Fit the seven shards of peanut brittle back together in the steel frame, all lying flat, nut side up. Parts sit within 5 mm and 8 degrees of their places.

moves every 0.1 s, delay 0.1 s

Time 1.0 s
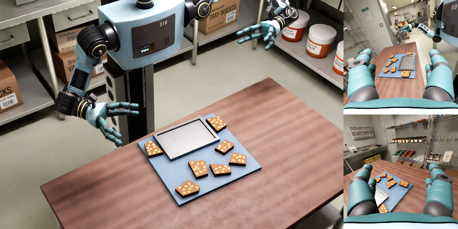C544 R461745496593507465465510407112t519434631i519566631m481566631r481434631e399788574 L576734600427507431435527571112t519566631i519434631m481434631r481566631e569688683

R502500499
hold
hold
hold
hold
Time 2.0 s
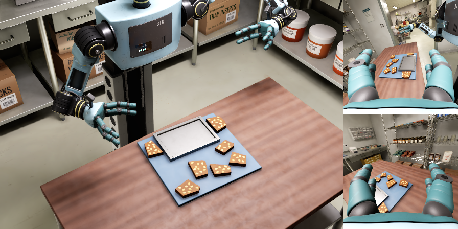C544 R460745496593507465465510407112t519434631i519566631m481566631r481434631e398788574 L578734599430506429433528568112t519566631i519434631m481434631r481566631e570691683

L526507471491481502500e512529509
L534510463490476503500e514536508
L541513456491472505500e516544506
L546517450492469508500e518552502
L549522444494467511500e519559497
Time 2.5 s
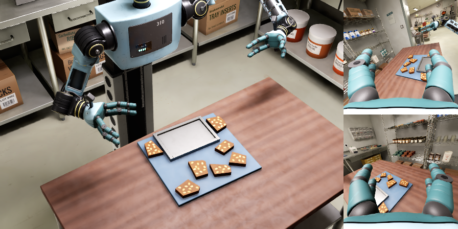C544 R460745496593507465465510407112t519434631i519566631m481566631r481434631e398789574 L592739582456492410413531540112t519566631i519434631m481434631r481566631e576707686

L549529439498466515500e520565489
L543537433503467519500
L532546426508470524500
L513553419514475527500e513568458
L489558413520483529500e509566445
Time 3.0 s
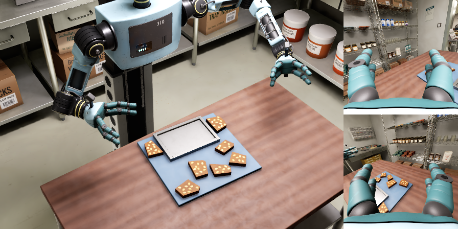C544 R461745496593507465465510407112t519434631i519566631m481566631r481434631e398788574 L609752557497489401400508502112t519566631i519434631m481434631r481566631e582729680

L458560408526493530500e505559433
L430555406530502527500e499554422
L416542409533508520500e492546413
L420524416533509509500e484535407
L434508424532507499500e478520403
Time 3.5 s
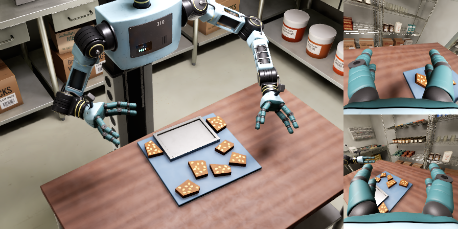C544 R460745496593507465464510407112t519434631i519566631m481566631r481434631e398788574 L586776516499531405404474492112t519566631i519434631m481434631r481566631e583757645

L446495434531504493500e471506403
L451487445531501490500e465494406
L454483458531496491500e458487412
L464485473530485496500e452485422
L482494489528469504500e448488435
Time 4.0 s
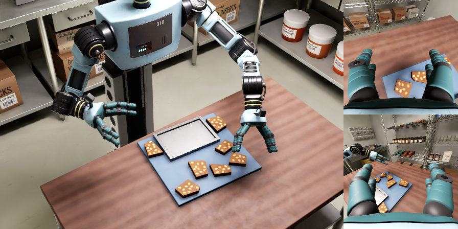C544 R460745496593507465464510407112t519434631i519566631m481566631r481434631e398788574 L567774494504568427402488483112t519566631i519434631m481434631r481566631e568756608

L498505505525454509500e448492449
L506513518521445511500e451496461
L505518527517444510500e455499470
L500518531514448507500e460499477
L495516531512454504500e465498482
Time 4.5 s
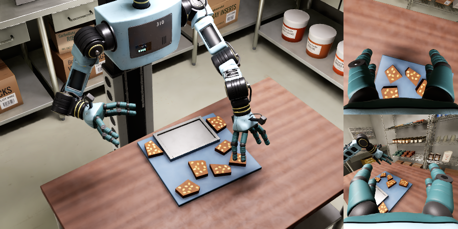C544 R460745496593507465465510407112t519434631i519566631m481566631r481434631e398788574 L567778499529587460433489427112t519566631i519434631m481434631r481566631e552755594

L492513528511462502500e471496486
L492509523509470501500e477495489
L493506518506479500500e483497492
L496503511504488500500
hold
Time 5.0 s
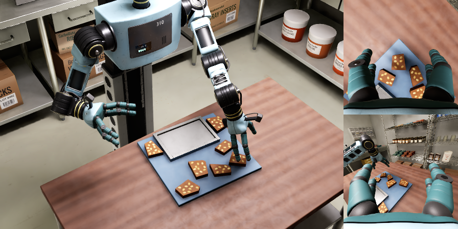C544 R460745496593507465465510407112t519434631i519566631m481566631r481434631e398788574 L565782509539591488473499404112t519566631i519434631m481434631r481566631e541754589

L500500504501498500500
hold
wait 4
L500499502
L500499503
hold
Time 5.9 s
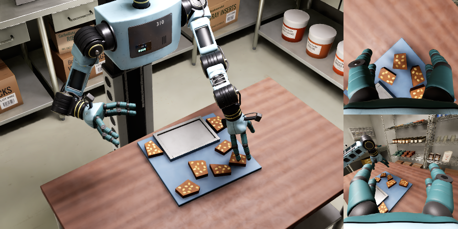C544 R460745496593507465465510407112t519434631i519566631m481566631r481434631e398788574 L565783510539591490476500403112t519566631i519434631m481434631r481566631e540754589

hold
hold
L500507502t500495500i500505500m500505500r500495500
L500515502t500488500i500512500m500512500r500488500
L500524502t500488500i500512500m500512500r500488500
L500528501t500489500i500511500m500511500r500489500
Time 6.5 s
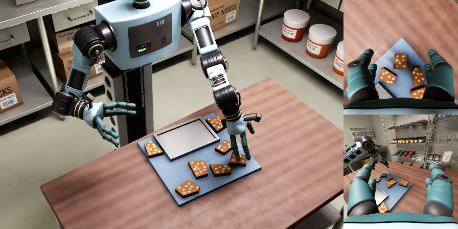C544 R460745496593507465465510407112t519434631i519566631m481566631r481434631e398788574 L565786510539591490476500403100t519558631i519441631m481441631r481559632e539756589

L500528501t500489500i500511500m500511500r500489500
L500523502t500489500i500511500m500511500r500489500
L500514502t500489500i500511500m500511500r500489500
Lt500496500i500510500m500510500r500490500
Lt500496500i500504500m500504500r500496500
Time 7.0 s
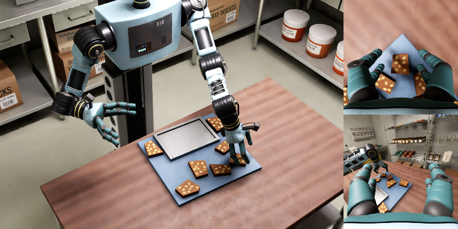C544 R460745496593507465465510407112t519434631i519566631m481566631r481434631e398788574 L564795510539591491476500403068t519541631i519457631m481457631r481543631e538759591

Lt500500499i500499500m500499500r500501500
Lt500493499i500508499m500508499r500492499
Lt500498500i500502500m500502500r500498500
L501503502500500499500t500493500i500511499m500511499r500489499
L501511502t500501500i500499500m500499500r500501500
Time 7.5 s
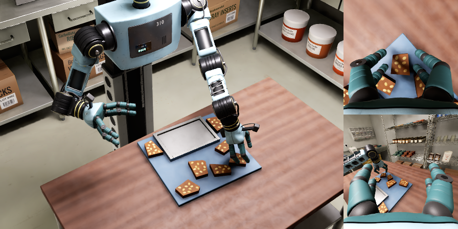C544 R460745496593507465465510407112t519434631i519566631m481566631r481434631e398788574 L565795510539591490476500403057t519537631i519463631m481463631r481537631e538759591

L501516502t500502500
L500517502
L500512502
L500507502
hold
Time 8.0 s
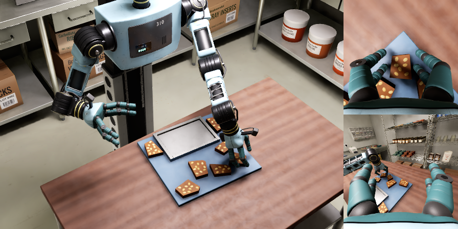C544 R460745496593507465465510407112t519434631i519566631m481566631r481434631e398788574 L565801510540591491476501403059t519538631i519463631m481463631r481537631e538760592

hold
hold
Lm500508500r500493500
Lr500492500
Lm500508500r500492500
Lm500507500r500493500
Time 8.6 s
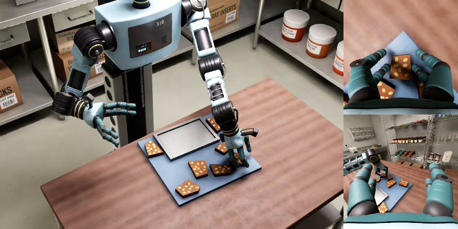C544 R460745496593507465465510407112t519434631i519566631m481566631r481434631e398788574 L565802510540591491476500403059t519538631i519463631m481469631r481531631e538761592

Lm500507500r500493500
Lm500507499r500492499
Lm500507499
Lr500493499
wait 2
L500494501
L500488501
L499478502499501500500
L497471503499503500500
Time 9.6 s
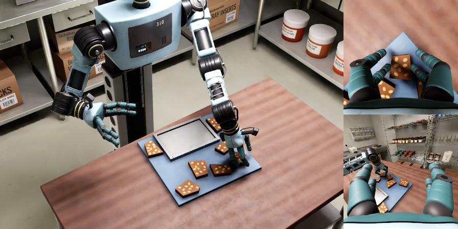C544 R460745496593507465465510407112t519434631i519566631m481566631r481434631e398788574 L565800510540591490476500403059t519538631i519463631m481470632r481530632e538760591

L491467505500509500500
L485469506500516500500
L480478508500521500500e506512510
L478488509500524500500
L476495509500525500500
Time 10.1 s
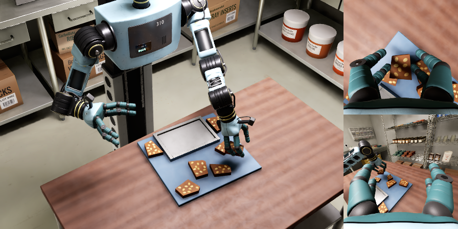C544 R460745496594507465465510407112t519434631i519566631m481566631r481434631e398788574 L559788512537591481455500410059t519538631i519463631m481470632r481530632e540764594

L476499509501525500500
L475499509501525500500
L475500509501525500500
L475500509500526501500
L475500509500525501500
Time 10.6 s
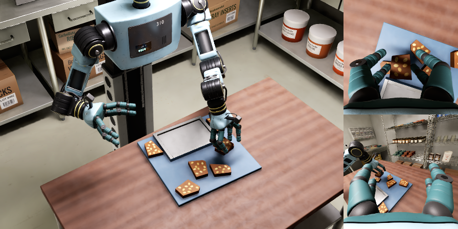C544 R460745496594507465465510407112t519434631i519566631m481566631r481434631e398788574 L549788515529591471429501430059t519538631i519463631m481470632r481530632e540769599

L476500510500525501500
L475499510500525500500
L475499510500525500500e506507510
L475499510500525500500
L475500510500525500500
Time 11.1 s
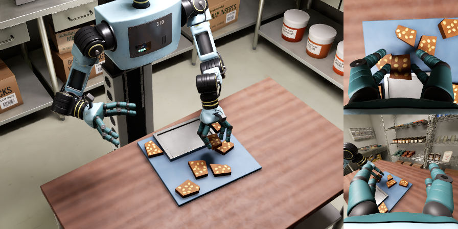C544 R460745496594507465465510407112t519434631i519566631m481566631r481434631e398788574 L538788518517591462409500460059t519538631i519463631m481470632r481530632e542774604

L475500510500525501500
L475500510500525501500
L475499510501525501500
L475499511500525500500
L475499511500525500500
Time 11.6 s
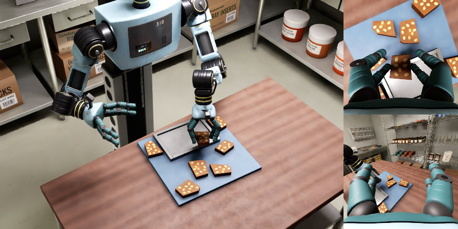C544 R460745496594507465465510407112t519434631i519566631m481566631r481434631e398788574 L526788522501591459400500498059t519538631i519463631m481470632r481530632e543777608

L475499511500525500500
L475499511500525500500
L475500511500525500500
L475500512500525501500
L475499512500525501500
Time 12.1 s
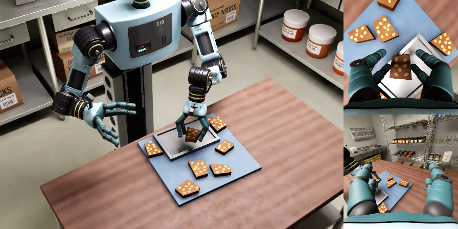C544 R460745496594507465465510407112t519434631i519566631m481566631r481434631e398788574 L515788526487591461406501534059t519538631i519463631m481470632r481530632e544778610

L475499512501525500500
L475499512501525500500e503497497
L475499512500525500500
L475499512500525501500
L475499513500525501500
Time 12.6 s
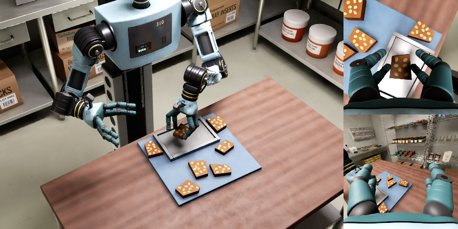C544 R460745496593507465465510407112t519434631i519566631m481566631r481434631e398788574 L506788531475591468422500562059t519538631i519463631m481470632r481530632e544777609

L475499513500525500500
L476500513500525500500
L476505512500525500500
L478509512500524500500
L482514510500519500500
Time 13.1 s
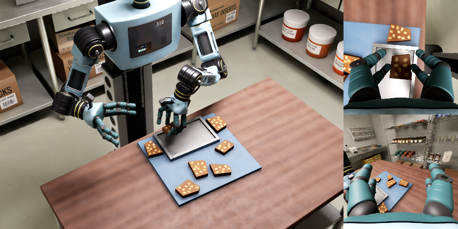C544 R460745496593507465465510407112t519434631i519566631m481566631r481434631e398788574 L494789536465591480452500588059t519538631i519463631m481470632r481530632e543776607

L488516507500512501500
L494512504500506501500
L498507503
L500501502500501500500
hold
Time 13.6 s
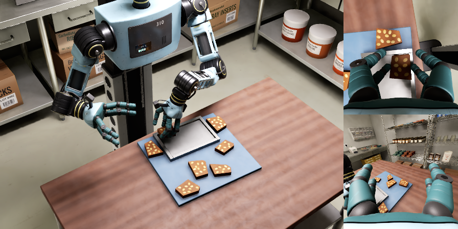C544 R460745496593507465465510407112t519434631i519566631m481566631r481434631e398788574 L491794538462591484462500592059t519538631i519463631m481470632r481530632e543777608

hold
hold
L501502500502500501500
L501504499504500501500
L501507499504500501500
L501508499
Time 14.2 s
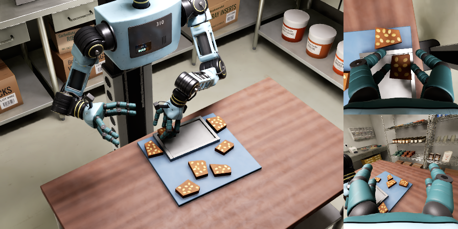C544 R460745496593507465465510407112t519434631i519566631m481566631r481434631e398788574 L491794537461591487462497593059t519538631i519463631m481470632r481530632e542777607

L501511500
L501511501
L500510502
L500506503
L499503503
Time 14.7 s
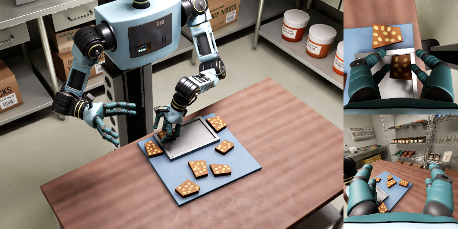C544 R460745496593507465465510407112t519434631i519566631m481566631r481434631e398788574 L491799537461591488462496592059t519538631i519463631m481470632r481530632e542777608

hold
hold
hold
Lm500493500r500507500
Lm500491500r500509500
Lm500491500r500510500
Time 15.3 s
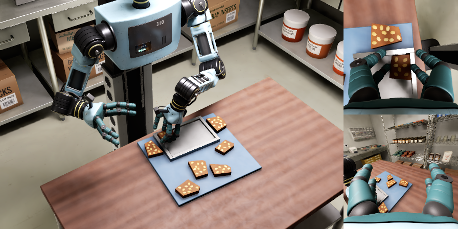C544 R460745496593507465465510407112t519434631i519566631m481566631r481434631e398788574 L491799537461591488462496592059t519538631i519463631m481467632r481532632e542777608

Lm500495500r500510500
Lm500499500r500504500
Lm500501500r500499500
Lr500496500
hold
Lm500501499
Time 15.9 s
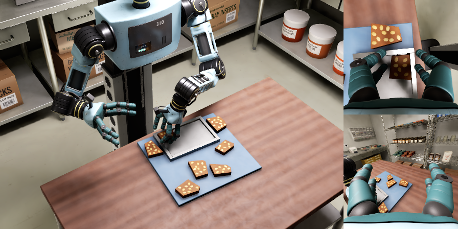C544 R460745496593507465465510407112t519434631i519566631m481566631r481434631e398788574 L491799538461591488462496592059t519538631i519463631m481462632r481539632e542778609

hold
hold
L501490501500499500500t500506500i500494500m500494500r500506499
L502480501500498500500t500507500i500493500m500493500r500507499
L508472499500492500500
L514471497500485500500m500496500
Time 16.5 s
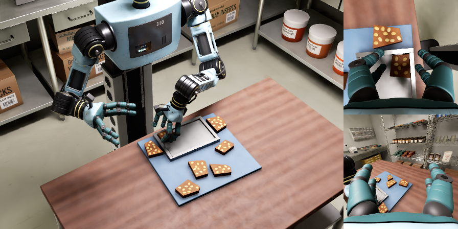C544 R460745496593507465465510407112t519434631i519566631m481566631r481434631e398788574 L491796537461591488461496592069t519543631i519458631m481458631r481542631e542777608

L520479496500480500500r500502500
L522488495500477500500
L523495495500476499500
L524498495499476499500
L524499495499476499500
